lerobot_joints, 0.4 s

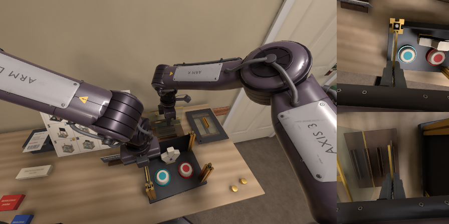R joints 111 -6 -127 66 -62 36 60, 545 26 143, -3 -1 -100, -97 -25 4, 2. L joints 134 28 -122 138 -57 19 35, 315 98 190, 2 1 -100, 34 -94 0, 2. Torso joints 749. Base. Head 3 46. Camera 137 5 641, 69 4 -72, 5 -100 0
{"right_j1.pos": 110.6, "right_j2.pos": -6.5, "right_j3.pos": -127.3, "right_j4.pos": 66.4, "right_j5.pos": -61.6, "right_j6.pos": 35.5, "right_j7.pos": 59.8, "right_grip.pos": 2, "left_j1.pos": 134.4, "left_j2.pos": 27.7, "left_j3.pos": -121.5, "left_j4.pos": 137.8, "left_j5.pos": -56.9, "left_j6.pos": 19.0, "left_j7.pos": 34.7, "left_grip.pos": 2, "t1.pos": 748.5, "forward.pos": 0.0, "left.pos": 0.0, "turn_left.pos": 0.0, "pan.pos": 2.9, "tilt.pos": 45.7}

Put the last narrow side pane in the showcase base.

{"right_j1.pos": 110.6, "right_j2.pos": -6.4, "right_j3.pos": -127.2, "right_j4.pos": 66.6, "right_j5.pos": -61.6, "right_j6.pos": 35.4, "right_j7.pos": 59.8, "right_grip.pos": 0, "left_j1.pos": 129.5, "left_j2.pos": 25.8, "left_j3.pos": -124.3, "left_j4.pos": 137.1, "left_j5.pos": -55.5, "left_j6.pos": 12.4, "left_j7.pos": 34.4, "left_grip.pos": 0, "t1.pos": 748.6, "forward.pos": 0.0, "left.pos": -0.1, "turn_left.pos": 0.0, "pan.pos": 3.1, "tilt.pos": 45.7}
